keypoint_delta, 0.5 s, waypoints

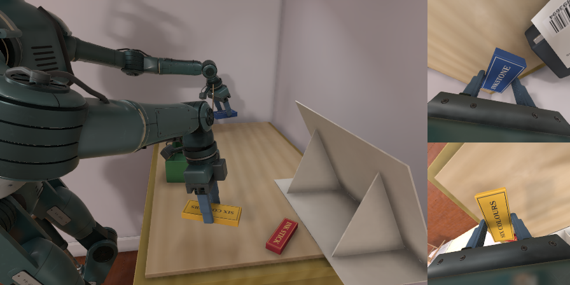R -5 364 493, 16 99 -4, 24 0 97, 51. L 48 347 1189, 32 92 22, -57 1 82, 59. Base. Camera 1237, 0 39 92, 100 0 0

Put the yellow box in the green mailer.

R436480600508500506495500500 L447449433526499487493500479 B500500500
